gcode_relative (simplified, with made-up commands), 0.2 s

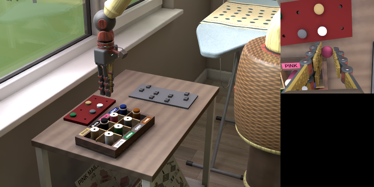R 664 192 834, 0 -1 -100, -10 -99 1, 23. Camera -84 1468 1541, 39 -81 -44, -90 -43 -1

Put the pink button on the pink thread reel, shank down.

G91 G1 X-28.5 Y37.4 Z5.2 A0.0 B0.0 C0.0 S16.0
